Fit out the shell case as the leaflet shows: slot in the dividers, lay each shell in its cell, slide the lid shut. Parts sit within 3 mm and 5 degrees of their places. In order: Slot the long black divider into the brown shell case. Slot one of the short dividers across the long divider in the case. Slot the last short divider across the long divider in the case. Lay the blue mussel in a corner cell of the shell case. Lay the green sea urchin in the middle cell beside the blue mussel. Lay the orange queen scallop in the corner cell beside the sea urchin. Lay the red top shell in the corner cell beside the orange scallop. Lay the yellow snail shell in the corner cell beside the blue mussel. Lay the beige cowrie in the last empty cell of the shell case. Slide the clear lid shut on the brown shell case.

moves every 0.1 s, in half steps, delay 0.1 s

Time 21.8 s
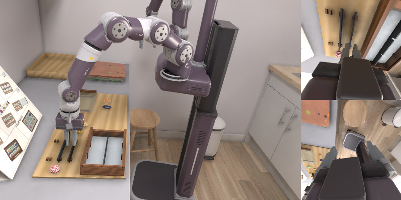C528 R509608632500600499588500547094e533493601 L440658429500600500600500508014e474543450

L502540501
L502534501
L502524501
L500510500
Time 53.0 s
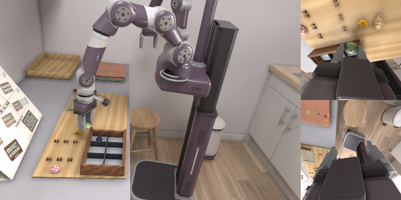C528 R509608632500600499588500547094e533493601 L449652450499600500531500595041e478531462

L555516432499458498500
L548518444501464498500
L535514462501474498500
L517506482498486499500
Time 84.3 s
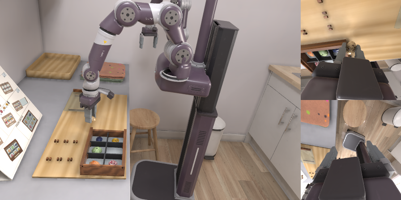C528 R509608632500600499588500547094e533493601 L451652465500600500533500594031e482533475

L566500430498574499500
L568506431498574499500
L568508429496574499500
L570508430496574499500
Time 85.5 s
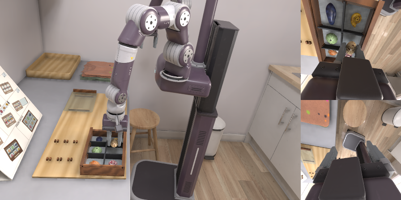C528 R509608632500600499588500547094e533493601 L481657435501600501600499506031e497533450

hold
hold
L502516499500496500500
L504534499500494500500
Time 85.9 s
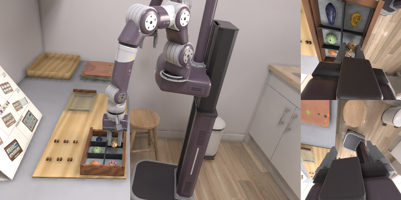C528 R509608632500600499588500547094e533493601 L481657435501600500600499506031e497533450

L504546501
L502544501
L502534501
L502520501
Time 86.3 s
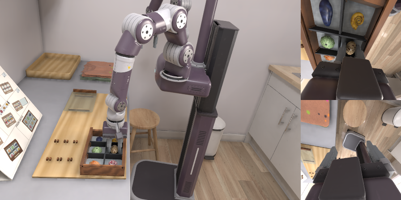C528 R509608632500600499588500547094e533493601 L482667435502600501600498509031e495540448

L502508501
hold
hold
L500500500502500501507
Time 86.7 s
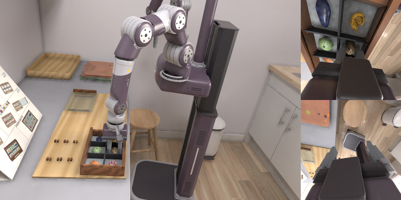C528 R509608632500600499588500547094e533493601 L482668435502600500600498509031e494543447

hold
hold
L502498501
L502482501
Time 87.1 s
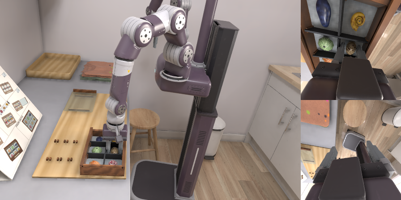C528 R509608632500600499588500547094e533493601 L482669435501600501600498509038e494543447

L502456501
L498438508500498500500
L493436519500494500500
L483448543500484500500
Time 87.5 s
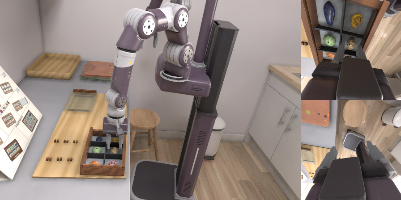C528 R509608632500600499588500547094e533493601 L481659436501600501600499510038e496536449

L467470578500472500500
L457484602500464500500
L454490614502462501500
L454490614502460501500
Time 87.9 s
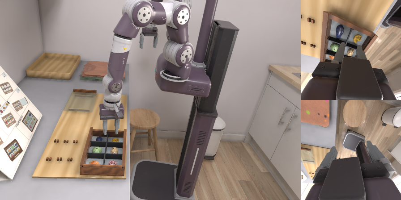C528 R509608632500600499588500547094e533493601 L474653452501600500595499530038e493529461

L454490614502460501500
L454490614503460503500
L454492614503460503500
L453494616504460501500
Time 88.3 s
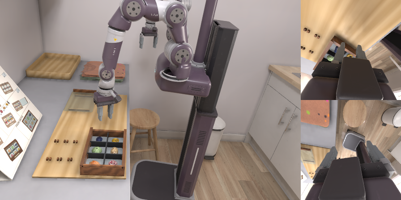C528 R509608632500600499588500547094e533493601 L464652475500600499583500556038e486528477

L453496616504460501500
L453498616504460501500
L453500616504460501500
L454502614504460501500
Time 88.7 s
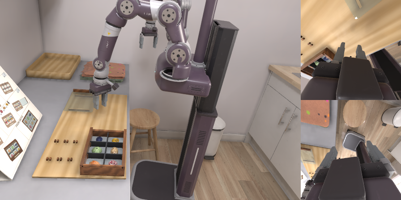C528 R509608633500600499588500547094e533493601 L453651498500600499564501577038e482529493

L454504614504462499500
L454506614504462499500
L454508614502460501500
L454508614502460501500
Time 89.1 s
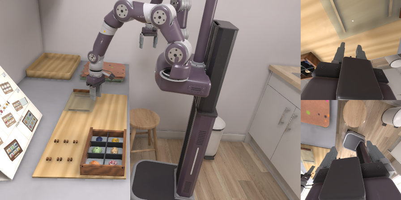C528 R509608633500600499588500547094e533493601 L443652521500600499540501592038e479535508

L454508614504460501500
L453508616504460501500
L454508614504460501500
L457508607502464501500
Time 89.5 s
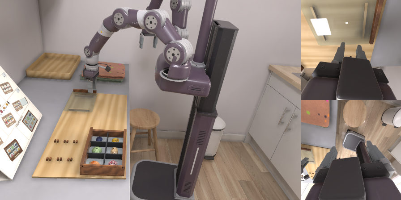C528 R509608633500600499588500547094e533493601 L432654545500600499512501599038e476545521

L463506592502468501500
L475504564504478501500
L488502530
hold
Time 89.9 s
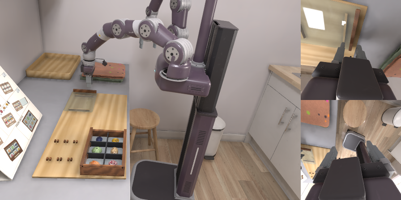C528 R509608633500600499588500547094e533493601 L425656561501600500492500600038e474559530

hold
hold
hold
L488518497500498500486
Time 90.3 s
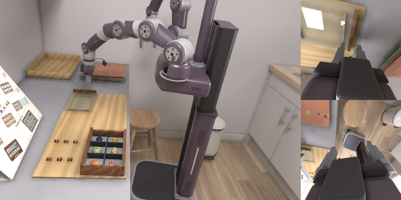C528 R509608633500600499588500547094e533493601 L425656561500600500492500600038e474560530

L478534496
L481540495
L488534497e491534502
Re500502500 L495530497e493524504
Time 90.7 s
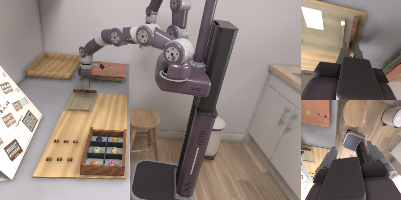C528 R509608633500600499588500547094e533493601 L422663561501600500491500600024e472568529

L501526498
L501514498
L502506499
hold
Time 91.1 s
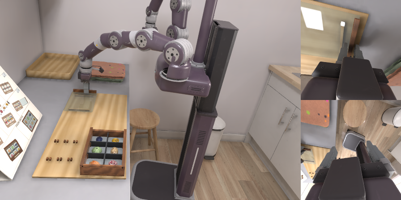C528 R509608633500600499588500547094e533493601 L421667561500600500491500600024e471573530

hold
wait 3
L503496497
hold
hold
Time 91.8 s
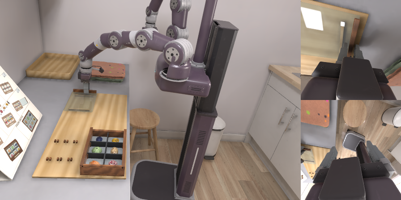C528 R509608633500600499588500547094e533493601 L421667561500600500491500600024e471572530

hold
L501498498500500500476
hold
hold
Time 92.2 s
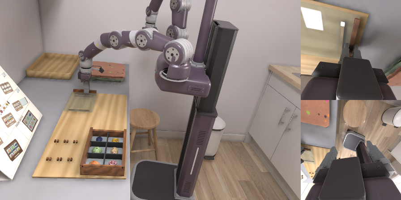C528 R509608633500600499588500547094e533493601 L421667561500600500491500600011e471572530

hold
L503486497
L505466497
L518458488499500502500
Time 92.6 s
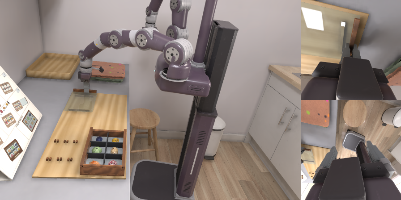C528 R509608633500600499588500547094e533493601 L421666561500600500491500600011e471571530

L541466471
L566478453498498499500
L582486441
L589490437
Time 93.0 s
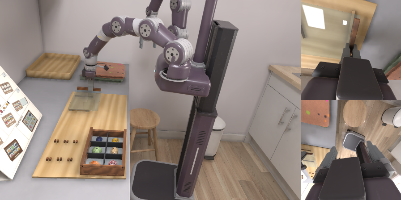C528 R509608633500600499588500547094e533493601 L431660555499600501491499600011e473556528

L589492437497498497500
L589494437497496497500
L591494437
L590494435496498499500
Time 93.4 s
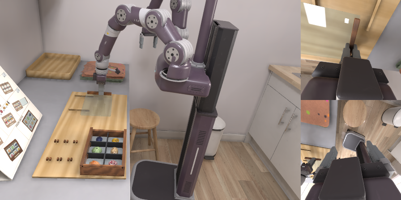C528 R509608633500600499588500547094e533493601 L449659542499600500489500599011e479542524

L586494434496498499500
L572496438
L550498445499498498500
L529500452
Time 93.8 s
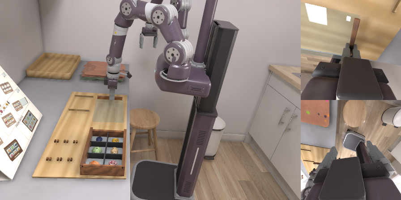C528 R509608633500600499588500547094e533493601 L465658530500600500488500599011e484534520

L516500455
L507500467
L505500483
hold
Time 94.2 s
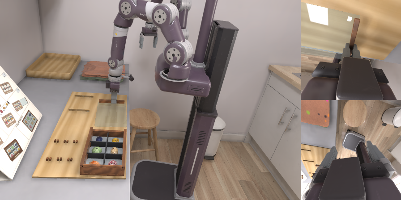C528 R509608633500600499588500547094e533493601 L468658523500600500488500599011e483533516

hold
hold
L501498496
L498498491498500501500
L497498487
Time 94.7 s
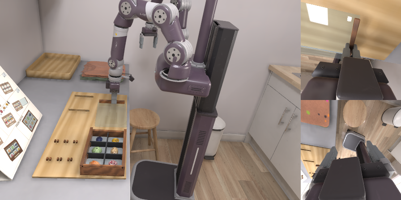C528 R509608633500600499588500547094e533493601 L468658522500600499488501599011e483533515

L497498487
L497500487498502499500
L500500485
L502498486500500500500
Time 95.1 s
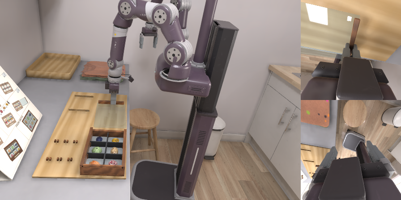C528 R509608633500600499588500547094e533493601 L467659520500600498488502599011e483533514

L501496490
L500498494504500501500
L500500494
L500498494502500501500
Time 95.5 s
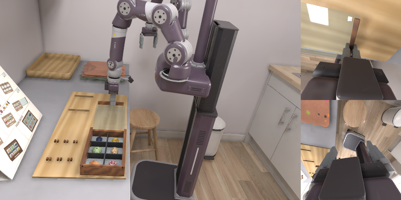C528 R509608633500600499588500547094e533493601 L467659518500600500489500599011e482533513

L500498494
L503498490502502501500
L507498489502504501500
L507498489502504501500
